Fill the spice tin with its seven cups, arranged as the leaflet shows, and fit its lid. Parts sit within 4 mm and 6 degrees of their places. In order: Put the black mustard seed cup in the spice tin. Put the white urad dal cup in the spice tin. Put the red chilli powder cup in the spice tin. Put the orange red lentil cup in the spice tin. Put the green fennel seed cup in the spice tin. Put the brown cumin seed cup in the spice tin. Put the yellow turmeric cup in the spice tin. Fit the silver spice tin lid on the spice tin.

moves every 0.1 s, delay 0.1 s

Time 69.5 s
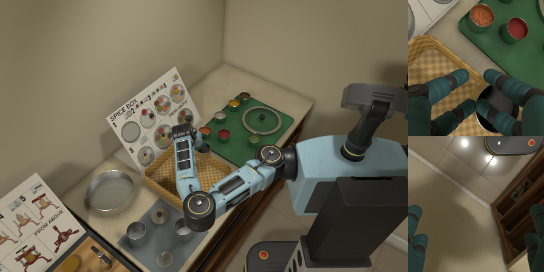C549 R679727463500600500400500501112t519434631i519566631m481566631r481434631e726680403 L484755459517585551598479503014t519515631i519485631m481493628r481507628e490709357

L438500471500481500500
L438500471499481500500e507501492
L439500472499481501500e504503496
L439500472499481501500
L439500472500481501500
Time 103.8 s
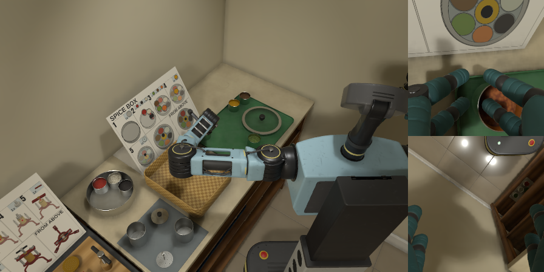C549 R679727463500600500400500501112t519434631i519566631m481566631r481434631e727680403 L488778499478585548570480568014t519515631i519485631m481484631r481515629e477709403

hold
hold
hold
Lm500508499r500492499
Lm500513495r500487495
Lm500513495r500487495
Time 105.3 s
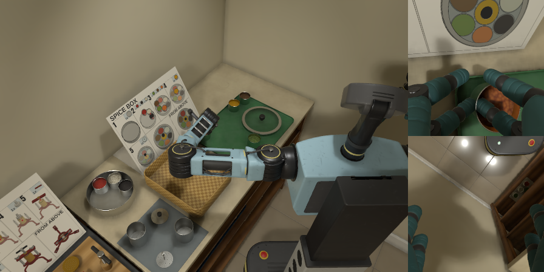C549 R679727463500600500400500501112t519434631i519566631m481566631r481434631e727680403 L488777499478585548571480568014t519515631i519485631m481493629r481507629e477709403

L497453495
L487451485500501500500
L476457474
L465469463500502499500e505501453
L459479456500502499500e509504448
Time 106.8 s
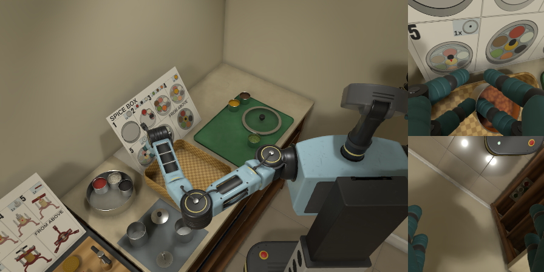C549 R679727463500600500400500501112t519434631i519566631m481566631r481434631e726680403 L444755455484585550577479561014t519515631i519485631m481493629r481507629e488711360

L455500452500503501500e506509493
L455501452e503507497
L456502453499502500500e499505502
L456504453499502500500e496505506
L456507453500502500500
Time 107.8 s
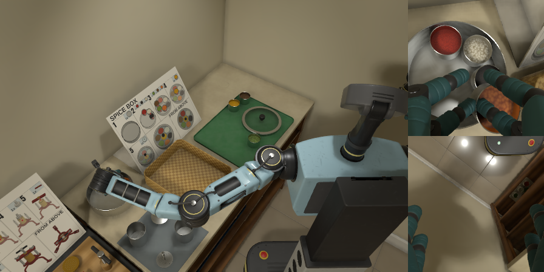C549 R679727463500600500400500501112t519434631i519566631m481566631r481434631e727680403 L406761416488584553581478554014t519515631i519485631m481493629r481507629e487716363

L488505487
hold
hold
L501499500
hold
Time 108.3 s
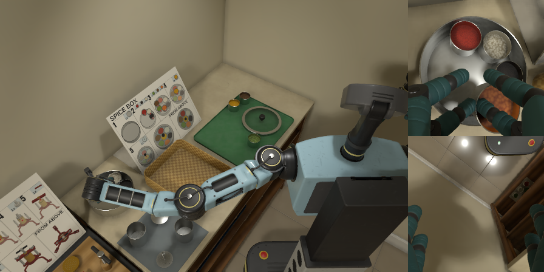C549 R679727463500600500400500501112t519434631i519566631m481566631r481434631e727680403 L402763411487585552581479554014t519515631i519485631m481493629r481507629e484716369

hold
hold
hold
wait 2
L503504502
L504510503
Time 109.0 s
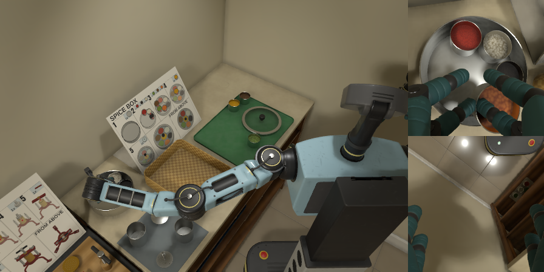C549 R679727463500600500400500501112t519434631i519566631m481566631r481434631e726680403 L402763411487585552581479555014t519515631i519485631m481493629r481507629e484716369

L504519503
L503526501
L503528500
L504527500
L504520499
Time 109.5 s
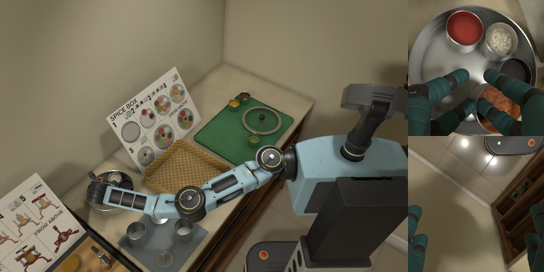C549 R679727463500600500400500501112t519434631i519566631m481566631r481434631e726680403 L403772412487585552581479554014t519515631i519485631m481493629r481507629e484719369

L504514499
L503507499
hold
hold
hold
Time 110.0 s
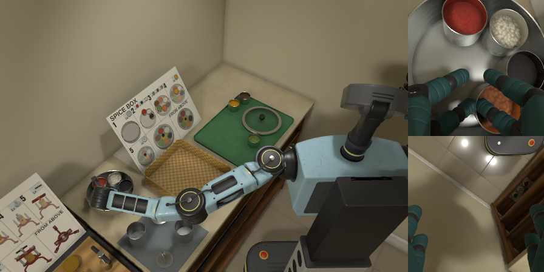C549 R679727463500600500400500501112t519434631i519566631m481566631r481434631e726680403 L404778412487585552581479555014t519515631i519485631m481493629r481507629e485722369

hold
Lm500492501r500508501
Lm500493500r500507500
hold
Lm500493501r500506501
Lm500497501r500503501
Lm500499501r500501501
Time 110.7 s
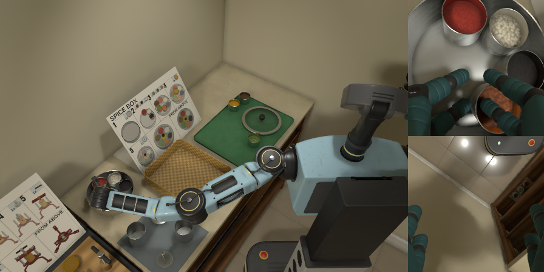C549 R679727463500600500400500501112t519434631i519566631m481566631r481434631e726680403 L404778412487585552581479555014t519515631i519485631m481486630r481514629e485722369

Lm500501501r500499501
hold
hold
Lm500501500
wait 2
L501490500
L502480501r500499501e500496496
L508466505499501501500r500499500
L517459512499502501500
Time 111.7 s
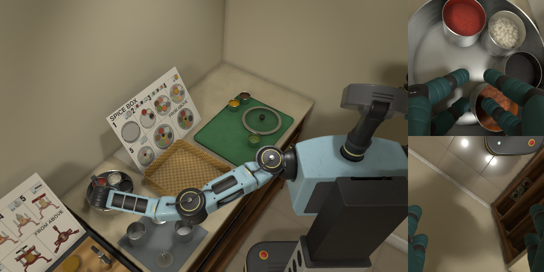C549 R679727463500600500400500501112t519434631i519566631m481566631r481434631e726680403 L404776412487585551581479555014t519515631i519485631m481486631r481514631e485721368

L532465522499503502500
L544477532499504502500r500501500
L553487538499505503500r500501500e520498472
L556491540499505503500e516497478
L557493541499506503500e514499483
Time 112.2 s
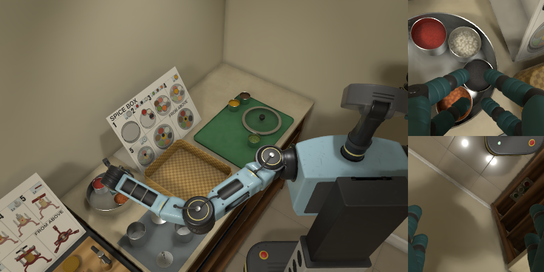C549 R679727463500600500400500501112t519434631i519566631m481566631r481434631e726680403 L417764422486586550584484552014t519515631i519485631m481486631r481514631e491717357

L557495541499506502500
L557497541499506502500
L556498541498506503500
L557499541498507503500e498493501
L557500541498507504500e495496505
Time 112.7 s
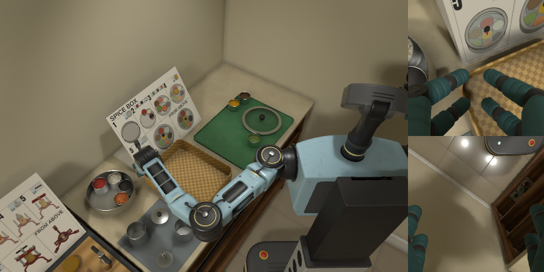C549 R679727463500600500400500501112t519434631i519566631m481566631r481434631e726680403 L440761439485586548588490546014t519515631i519485631m481486631r481514631e495714352

L557500541499507504500
L556500541499507504500
L556500540499507503500
L556500540499507504500e481495525
L556500540499507504500e479499530
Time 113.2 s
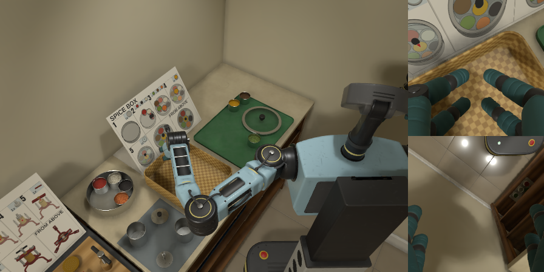C549 R679727463500600500400500501112t519434631i519566631m481566631r481434631e727680403 L464761456484587547593497537014t519515631i519485631m481486631r481514631e491711356

L556500540499507504500
L556500540499507504500
L556500539498507504500
L557501538499507505500
L557502536499507505500
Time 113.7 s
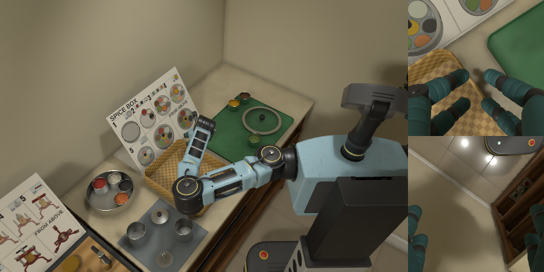C549 R679727463500600500400500501112t519434631i519566631m481566631r481434631e726680403 L488762474483587547596504528014t519515631i519485631m481486631r481514631e481709373

L559503534500507505500
L560503530499506504500
L563503525500506504500
L565503520500506504500
L567503514500506504500e513500570
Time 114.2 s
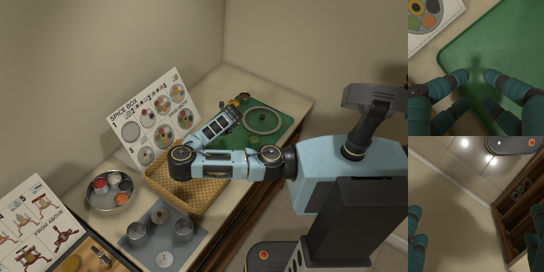C549 R679727463500600500400500501112t519434631i519566631m481566631r481434631e726680403 L513763488481586547598512519014t519515631i519485631m481486631r481514631e477708403

L567504509499506504500e519499570
L568503506500505503500e527497569
L567504504500505503500
L566506503500504503500
L561510503500504503500
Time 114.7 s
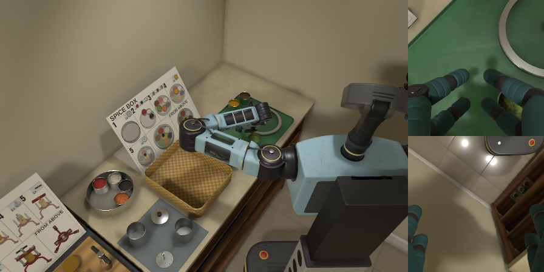C549 R679727463500600500400500501112t519434631i519566631m481566631r481434631e727680403 L542765493479585548598518511014t519515631i519485631m481486631r481514631e486708432

L546514502500503502500
L529517501500503501500
L513513499
hold
hold
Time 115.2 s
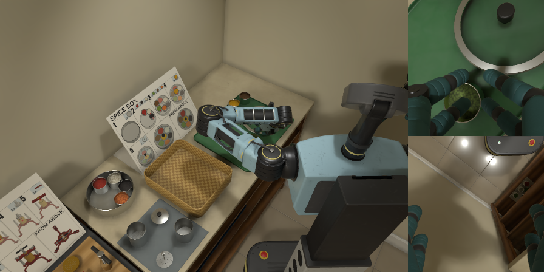C549 R680727463500600500400500501112t519434631i519566631m481566631r481434631e727680403 L561771494478585548597521507014t519515631i519485631m481486631r481514631e500711449

hold
hold
hold
hold
L498500499
hold
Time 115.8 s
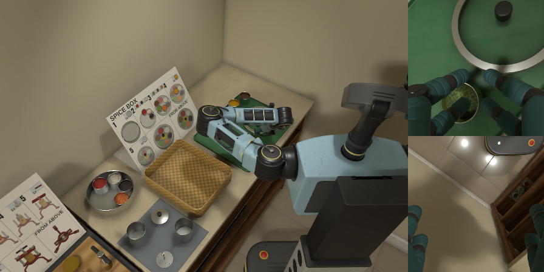C549 R680727463500600500400500501112t519434631i519566631m481566631r481434631e727680403 L561771494479585549598521507014t519515631i519485631m481486631r481514631e500711449

hold
hold
L499507499
L499515499
L499520498
L499518498
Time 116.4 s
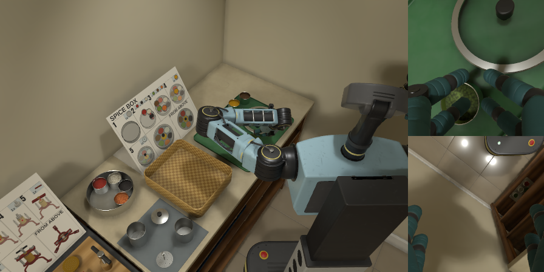C549 R680727463500600500400500501112t519434631i519566631m481566631r481434631e727680403 L561773494479585549598521507014t519515631i519485631m481486631r481514631e499712449

L500512498
hold
hold
hold
L499499499m500509498r500492499
Lm500513495r500487495
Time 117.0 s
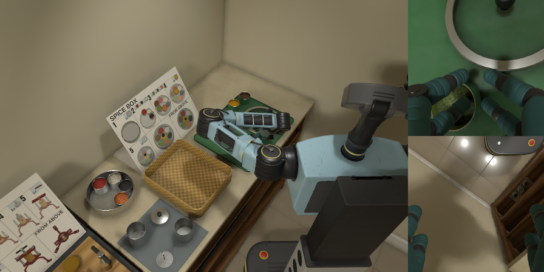C549 R680727463500600500400500501112t519434631i519566631m481566631r481434631e727680403 L561778493479585549598521507014t519515631i519485631m481486631r481514631e500714449

Lm500513494r500487494
Lm500513494r500487494
Lm500512494r500487494
hold
Lm500512493
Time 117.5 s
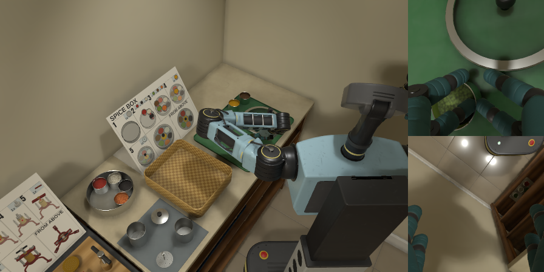C549 R679727463500600500400500501112t519434631i519566631m481566631r481434631e727680403 L560778493479585549598521507014t519515631i519485631m481493629r481507629e500714449

hold
hold
L500491499
L499481499
L498464500500498500500
L493453499500496500500
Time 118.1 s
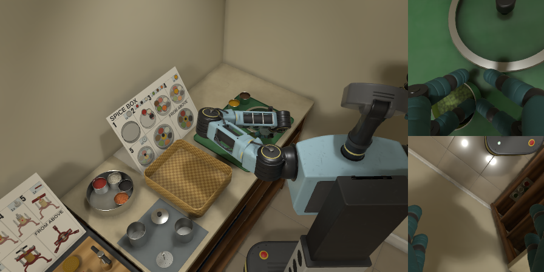C549 R679727463500600500400500501112t519434631i519566631m481566631r481434631e727680403 L560773493479585549598521507014t519515631i519485631m481493628r481507629e499712448

L478453497500494500500
L461462495500492500500
L445476493500491500500
L437486491500490500500
L434492490499489501500
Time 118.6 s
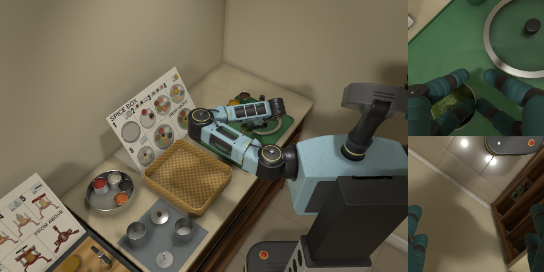C549 R680727463500600500400500501112t519434631i519566631m481566631r481434631e727681403 L547759492475585547597520516014t519515631i519485631m481493628r481507629e491707440

L434494490499488501500
L435494489500487501500
L436494487500487501500
L436494483500487501500
L437495479500486501500
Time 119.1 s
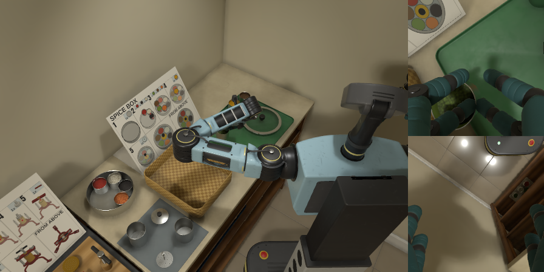C549 R679727463500600500400500501112t519434631i519566631m481566631r481434631e727681403 L516756487466585540592520534014t519515631i519485631m481493628r481507629e478707413

L438496475500486501500
L440497473500485501500
Re500499499 L442498470500485501500e501506450
L443499468500485501500
L444499466500486500500
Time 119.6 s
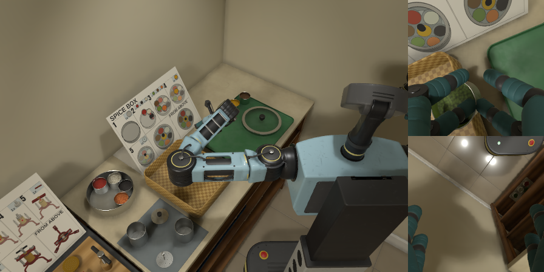C549 R679727463500600500400500501112t519434631i519566631m481566631r481434631e727680403 L492755477459585533583520551014t519515631i519485631m481493628r481507629e477708395

L444499465499486500500
L444499465499485501500
L444499464499485501500e511503465
L445499464500485501500e512505469
L446500464500485501500e512507471
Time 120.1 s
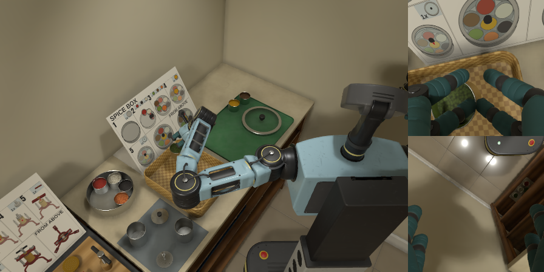C549 R679727463500600500400500501112t519434631i519566631m481566631r481434631e726680403 L468755463453585523571520568014t519515631i519485631m481493628r481507629e480710376

L446500464500486501500
L445500463500486501500
L445500463500486500500
L445500463500486501500e507501487
L446501464500487501500e505501491
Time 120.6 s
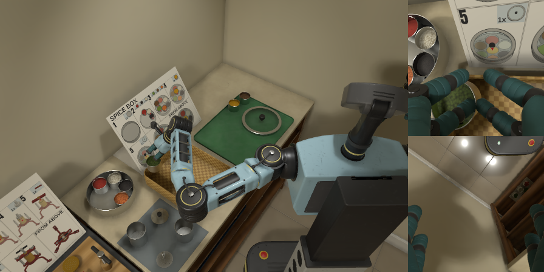C549 R679727463500600500400500501112t519434631i519566631m481566631r481434631e727680403 L444755447449585513555520581014t519515631i519485631m481493628r481507629e485711365

L446503464499488501500e503503495
L446505464499488501500e501501498
L446507463500488501500e499502502
L446509463500489501500e497501505
L447510464500490501500e496501507
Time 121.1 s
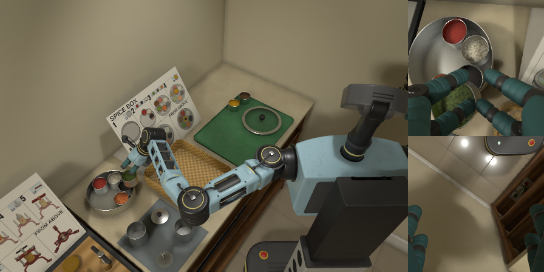C549 R679727463500600500400500501112t519434631i519566631m481566631r481434631e726680403 L420758431448585504539520590014t519515631i519485631m481493628r481507629e486712363

L449511465500491501500e495501509
L452511467500492501500e493501512
L461508473500494501500e494503512
L472506480500496501500e495502510
L485502490
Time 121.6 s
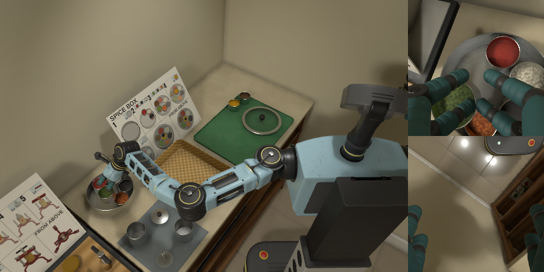C549 R679727463500600500400500501112t519434631i519566631m481566631r481434631e726680403 L399763417448586497528520594014t519515631i519485631m481493628r481507629e484713367

L494500496
hold
hold
L501499500500500501500
hold
